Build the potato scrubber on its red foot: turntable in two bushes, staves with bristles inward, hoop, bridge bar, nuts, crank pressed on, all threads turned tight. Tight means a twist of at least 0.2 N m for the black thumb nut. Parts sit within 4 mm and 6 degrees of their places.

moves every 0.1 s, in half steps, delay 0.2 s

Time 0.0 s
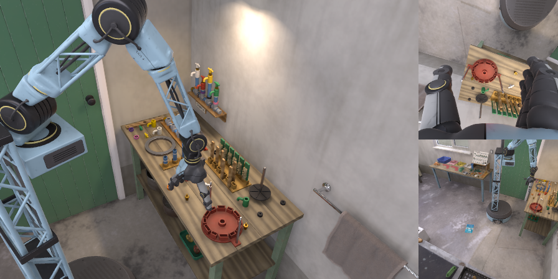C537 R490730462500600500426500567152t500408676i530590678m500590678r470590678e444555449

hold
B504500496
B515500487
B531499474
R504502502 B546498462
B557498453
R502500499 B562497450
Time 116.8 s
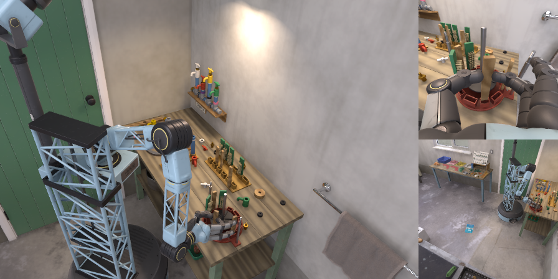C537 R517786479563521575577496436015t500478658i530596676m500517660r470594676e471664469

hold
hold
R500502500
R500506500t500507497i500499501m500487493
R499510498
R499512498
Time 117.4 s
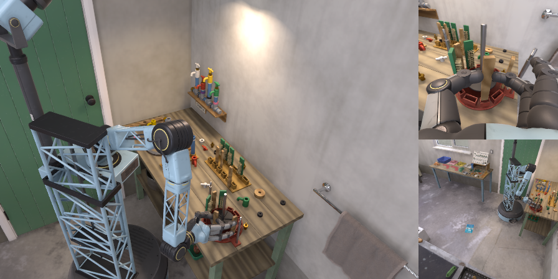C537 R517787479564521574576496436015t500478658i530596676m500517660r470594676e471664470

R500512500
R500512500
R500512500
R500512500
R500512500
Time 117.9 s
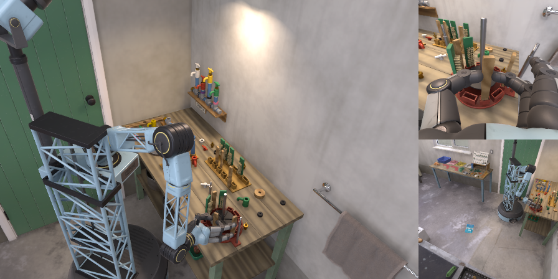C537 R517790479564521574576496436015t500478658i530595677m500517660r470594676e472667468

R500512500
R500512500
R500512500
hold
hold
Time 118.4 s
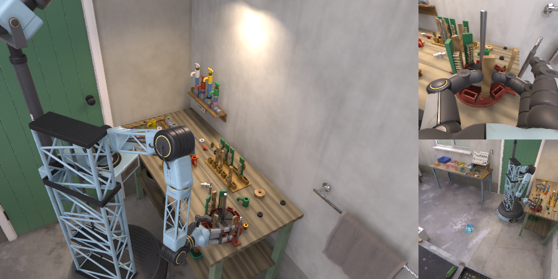C537 R517793479564521574576496436015t500478658i530595677m500517660r470594676e473669467

hold
Rt500504498m500493497
Rt500501500m500499500
Rt500499500m500501500
hold
Rt500498500m500502500
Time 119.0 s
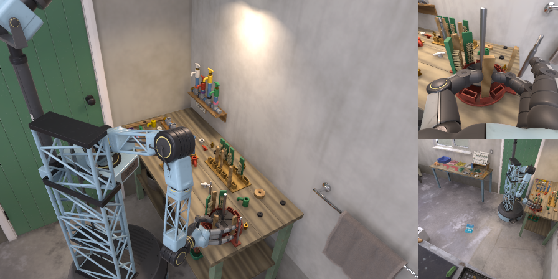C537 R517794479564521574576496436015t500478659i530595677m500517661r470594676e473670467

Rt500498500
Rt500495500i500510495m500506500r500510495
Ri500517491r500517491
Rt500498499i500517490r500517491
Ri500514491r500516489
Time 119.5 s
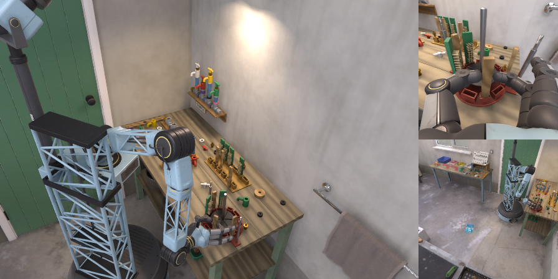C537 R517794479564521574576496436023t500475658i530600674m500521661r470599674e473670467

Ri500509493r500514489
Ri500510492r500511491
Ri500508493
Ri500506494r500504497
hold
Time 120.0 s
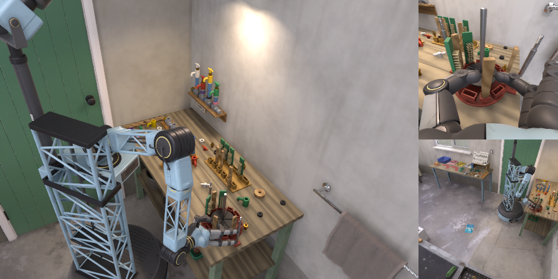C537 R517794479564521574576496436027t500473657i530620661m500524661r470622659e473670467

Ri500502498
hold
R499500498
R493494490
R488486477
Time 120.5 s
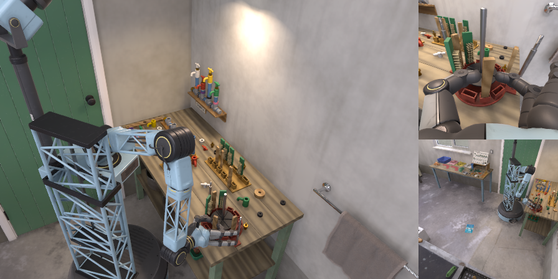C537 R517794479564521574576496436027t500473657i530625657m500524661r470625657e473670467

R481478467
R478476462
R479476464
R483480470e490490495
R491488482
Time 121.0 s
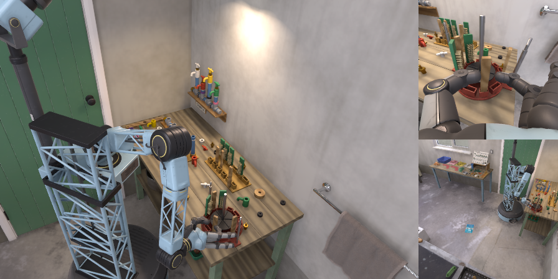C537 R513790472564521574576496436027t500473657i530625657m500524661r470625657e470668465

hold
hold
hold
hold
hold
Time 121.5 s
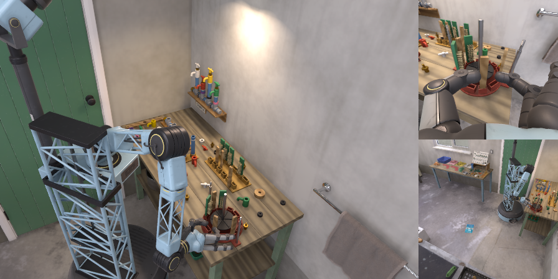C537 R512788469564521574576496436027t500473657i530625657m500524661r470625657e469667464

hold
Rt500499502m500502501
Rt500489511m500513510
Rt500468520m500536519
Rt500445518m500554517
Rt500449509m500548507
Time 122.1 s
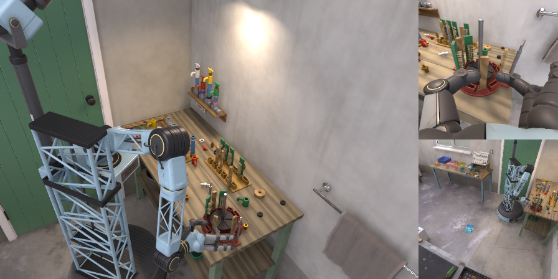C537 R512788469564521574576496436032t500471661i530625657m500527663r470625657e469667464

Rt500467501
Rt500481496m500516497
hold
hold
R498482501t500500499m500496500
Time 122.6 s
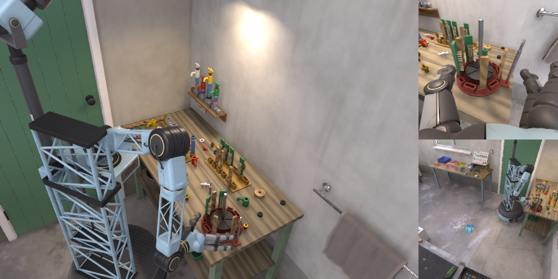C537 R512788469564521574576496436149t500413678i530625657m500586679r470625657e469667464

R499462503t500505499m500491500
R499446506497500499500t500508500m500489500
R501440513496498500500t500510500m500490500
R505440530492494505500t500510500m500490500
R509444551488490508500t500509500m500490500
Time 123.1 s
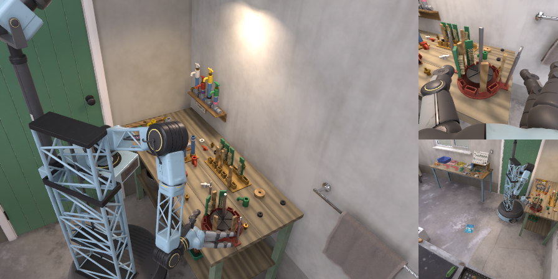C537 R512782469564522574576496436144t500414676i530625657m500582678r470625657e467661466

R512450571482486509500t500507500m500489500
R512454581480484510500t500506500m500489500
R513452587477484512500t500507499m500489500e483420606
R514454591476482511500t500507499m500489500e475422609
R515454593474482512500t500508499m500488500
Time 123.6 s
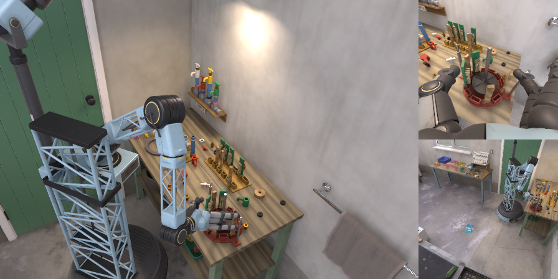C537 R514769482556534576582494443116t500426677i530625657m500566678r470625657e463643483

R514456591476482511500t500508500m500488500
R514454591473484510500t500509500m500488500
R515460593473484510500t500509500m500489500
R514464596473482510500t500510500m500489500
R515468597473482510500t500510500m500488500
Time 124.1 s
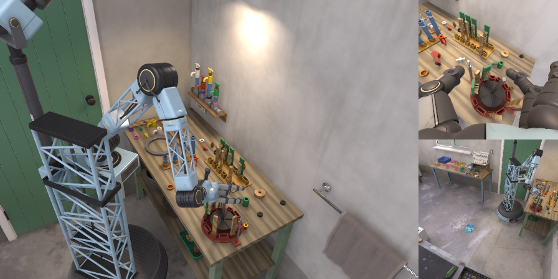C537 R517758505541555573590491457088t500437676i530625657m500548678r470625657e454624509

R516474599472482509500t500510500m500488500
R516480602471482507500t500510500m500488500
R514490603471482507500t500510500m500488500
R516496602471482507500t500511500m500494500
R514504603472482504500t500512500m500494500
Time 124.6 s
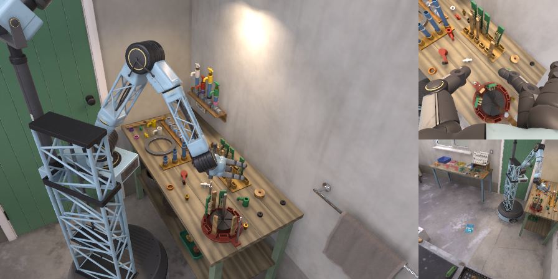C537 R520751529525574563596490473058t500450676i530625657m500531678r470625657e440613529

R516510602472482504500t500512500m500496500
R516516602472484504500t500512500
R515522600471484502500t500512500
R512528599472484501500t500503499m500495498
R511532598472484501500t500510496i500496503m500482493r500495504
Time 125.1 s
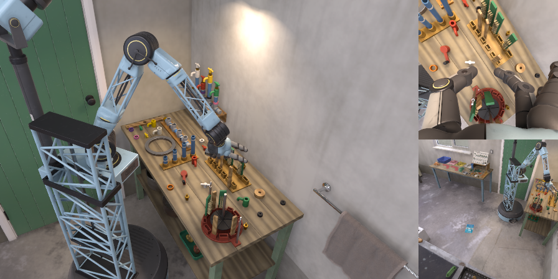C537 R524753554512588546599491491033t500466676i530625657m500522678r470625657e435611544

R514536596472484501500t500502500i500500501m500501500r500500501e512524588
R514538596471486500500t500503501i500501500m500505502
R513540597473486499500t500501502
R512538595475486497500t500502500m500498500
R510538589475486497500t500511496i500496503m500482493r500495504
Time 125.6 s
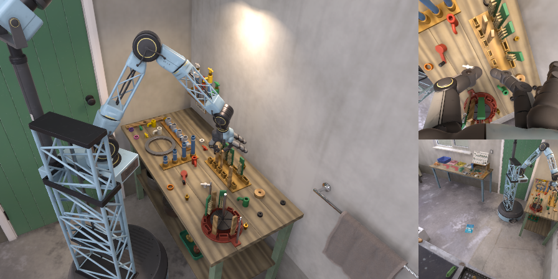C537 R528761578506597524599492506019t500474675i530625657m500517677r470623658e438616564

R510538582477486498500t500502500i500501499m500501500r500501499
R507538567480488499500
R506536546486492497500i500503497m500511504
R503534527492496498500t500498501i500504496
R499532510
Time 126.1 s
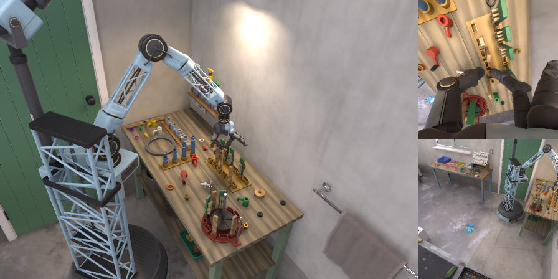C537 R530771599505600504598494520013t500479675i530622660m500516677r470623658e439627586

R500522500
R500510500
R500502500
hold
hold
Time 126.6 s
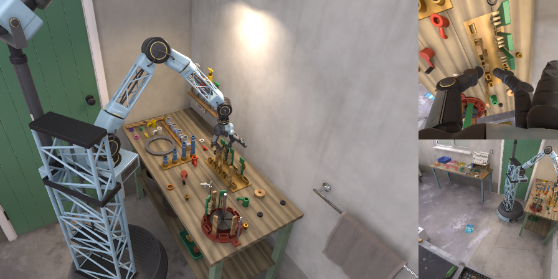C537 R531778602506600501597494522019t500477676i530621660m500520678r470625657e441631592

hold
hold
R499514498500506500500
R499530498500510500500
R499538498500508500500i500505496
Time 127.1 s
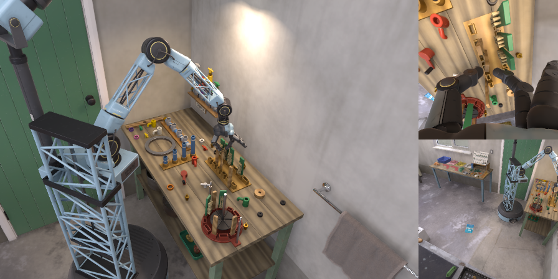C537 R531778602506600501597494522019t500477676i530621660m500520678r470625657e441631592

R500530500t500501500i500503497m500498500
R499518498t500505500m500495500
R499510498i500501499
R500506500t500505500m500494500
Rt500505500m500494500
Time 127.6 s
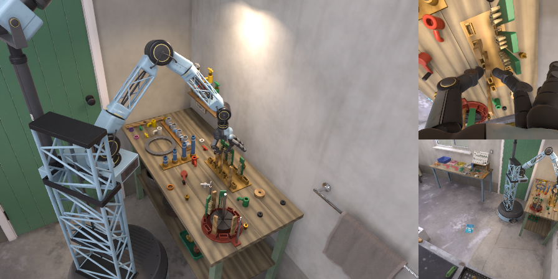C537 R531785602506600501598494517015t500479676i530624657m500518678r470625657e444634594

Rt500505500m500494500
Rt500501500m500498499
Rt500510496i500496503m500483492r500496503
Rt500520490i500493506m500468482r500494505
Rt500527485i500493506m500459474r500492506
Ri500492506r500492506
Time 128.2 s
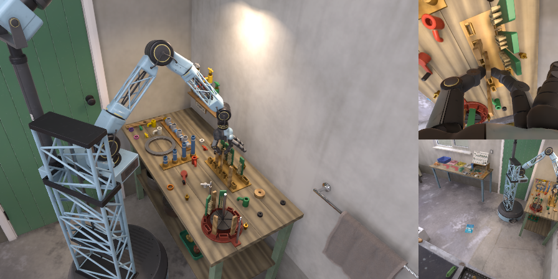C537 R531785602506600501598494517006t500484676i530624657m500513678r470624657e444635594

Rt500527486i500492506m500459475r500492506
R500488500i500492506r500492505
R500468500i500492505r500492505
R499442498i500492505r500492505e468476495
R497418499i500492505r500493504e457466489
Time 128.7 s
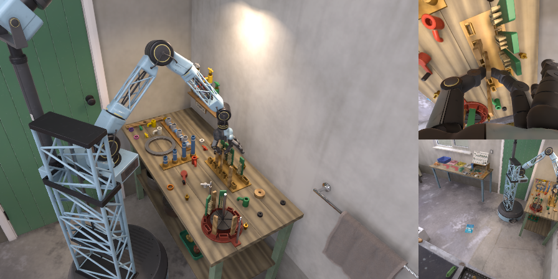C537 R531785602506600501598494517003t500485675i530612667m500512677r470612666e444634594

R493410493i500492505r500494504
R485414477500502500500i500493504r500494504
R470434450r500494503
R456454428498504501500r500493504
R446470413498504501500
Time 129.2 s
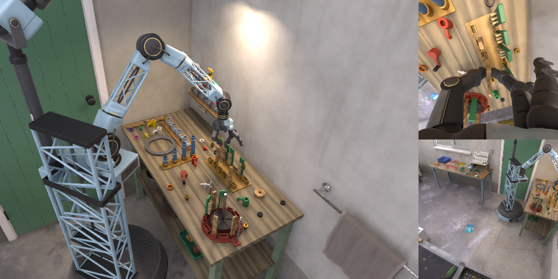C537 R529766600507600501598493517003t500485675i530601674m500512677r470602672e434625589

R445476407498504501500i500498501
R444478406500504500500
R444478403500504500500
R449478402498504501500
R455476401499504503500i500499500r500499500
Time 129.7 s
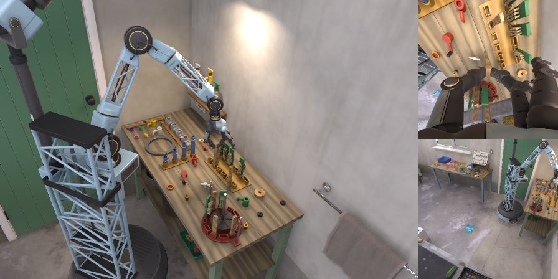C537 R517758579507600501599493513000t500486674i530598675m500510677r470595676e424613575

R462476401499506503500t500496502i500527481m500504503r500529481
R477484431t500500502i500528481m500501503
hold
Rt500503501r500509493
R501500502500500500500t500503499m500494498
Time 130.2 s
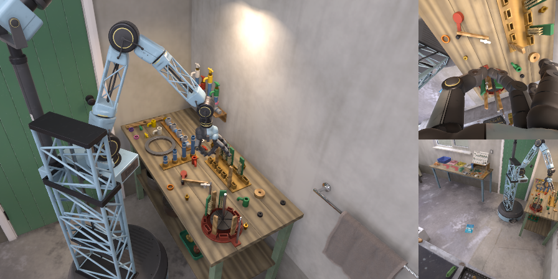C537 R506752556507600501599493510000t500487675i530616664m500508678r470616664e415606560

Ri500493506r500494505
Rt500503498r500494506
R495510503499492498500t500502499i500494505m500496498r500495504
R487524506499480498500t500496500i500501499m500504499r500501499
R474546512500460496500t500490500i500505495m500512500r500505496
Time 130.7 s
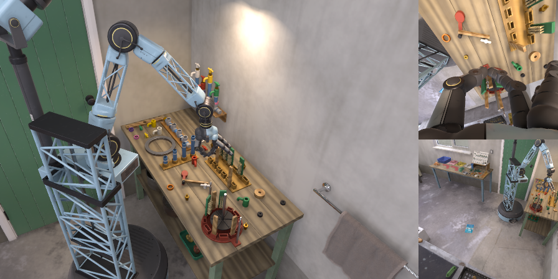C537 R506752556507600501599493510000t500488676i530620661m500507678r470620661e415606559

R464566518499442491500t500488500i500507494m500515500r500509492
R458574520500436488500i500505496
R460570519501440490500
R465564516502444492500t500498500
R471554514503452493500
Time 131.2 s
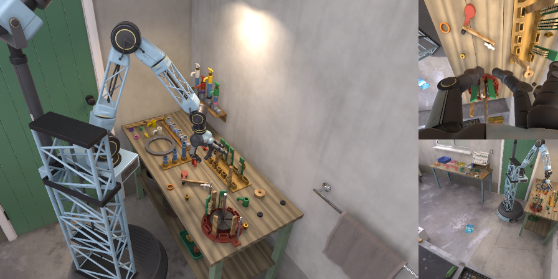C537 R499764559511599504589489544019t500477676i530625657m500520678r470622659e418606558

R475544509504460495500e530508480
R478536510502466496500e530508480
R479538511502468496500e535510473
R482538509502468496500
R481536508503468498500
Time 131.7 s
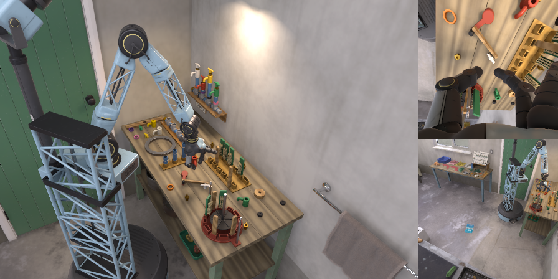C537 R492778563513599510564484575024t500475676i530625657m500523678r470623658e426609554

R481532508503470498500
R481532508505472497500
R483534506504472495500
R484534508503470498500
R482536509503468498500
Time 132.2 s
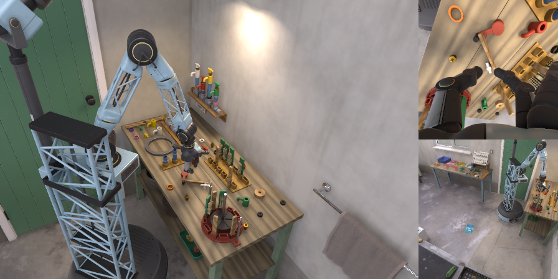C537 R487787565513598516541481589024t500475676i530625657m500523678r470623658e436612544

R480538510505468497500
R481540508505468497500
R485540507503474498500
R492540505502486499500
R495534503503494501500
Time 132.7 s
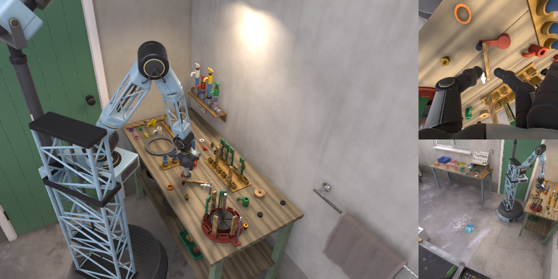C537 R483796567510597521515477596024t500475676i530625657m500523678r470623658e450619528

R497520499
hold
R500500500
R500500500
hold
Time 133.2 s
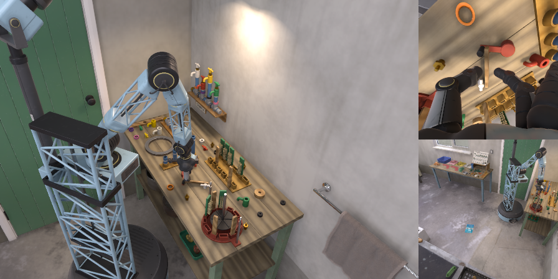C537 R482803568509597524507476597024t500475676i530625657m500523678r470623658e458625522

hold
hold
R501514502499496503500
R500530504498494508500
R502540506498492511500
R502540506498492508500
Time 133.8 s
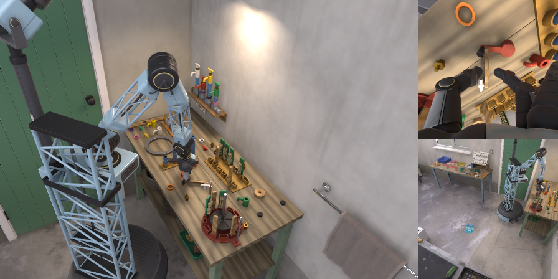C537 R482804568508597524507476597024t500475676i530625657m500523678r470623658e459626522

R499538506
R500534507499498503500
R500530507
R500522507t500502500m500498500r500502498
R499516503t500505500m500495500
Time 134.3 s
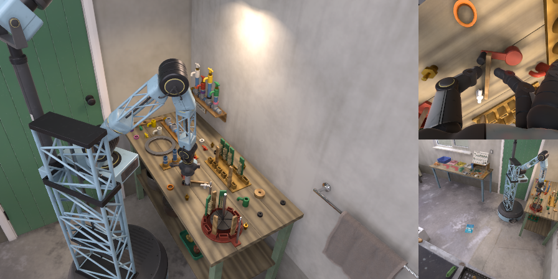C537 R482814570501597523503477597024t500475676i530625657m500523678r470623658e468634527

R501508502t500505500
R501504502t500505500m500495500r500502498
Rt500505500m500495500
R500500500t500505500m500495500
Rt500505500m500495500
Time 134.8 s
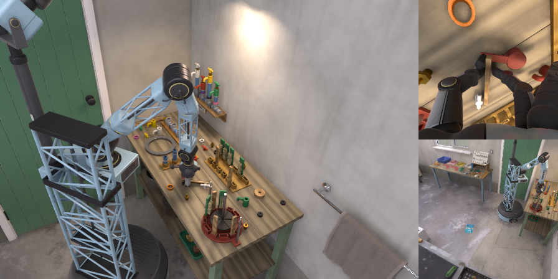C537 R482817571500597523503477597015t500480676i530625657m500518678r470622659e472638527

Rt500502500m500499500
Rt500502499i500499501m500495498r500502498
Rt500505498i500495504m500490496r500498501
Ri500491508r500494505
Rt500506498m500490496r500492506
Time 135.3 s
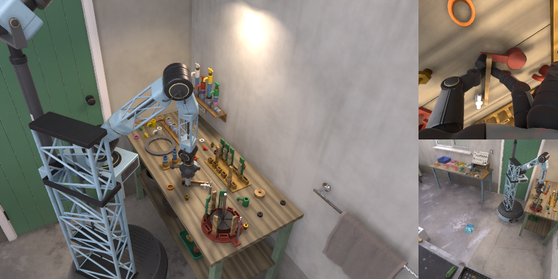C537 R482817571501597523503477597008t500484676i530625657m500515679r470622660e472638527

Ri500492506r500494505
Ri500492506r500496503
R498496501497500499500t500504498i500493505m500492497
R497486502i500495504m500494498r500501499
R495478503496498500500t500503499i500499500m500495498r500503498
